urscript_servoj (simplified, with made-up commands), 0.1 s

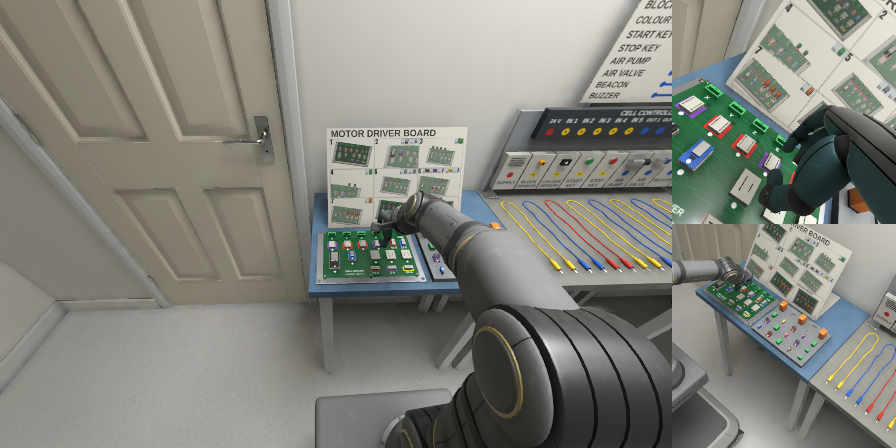R joints -4 -4 -10 118 22 29 -15, 483 11 79, 3 20 -98, 100 -5 2, 12, tips 14 22 91, 15 57 92, 5 36 62. Torso joints 371. Base. Camera 23 153 550, 74 -5 -67, -6 -100 0
servoj([-0.0768, -0.0701, -0.1786, 2.0634, 0.3781, 0.5144, -0.2642])
rq_move(216)
set_thumb([0.014, 0.022, 0.091])
set_index([0.015, 0.057, 0.092])
set_middle([0.005, 0.036, 0.062])
set_torso([0.371])
set_base([0.000, 0.000, 0.0000])

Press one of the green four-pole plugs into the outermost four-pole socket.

servoj([-0.0677, -0.0626, -0.1976, 2.0604, 0.4080, 0.5185, -0.3128])
rq_move(215)
set_index([0.014, 0.056, 0.092])
set_base([0.000, 0.000, -0.0001])
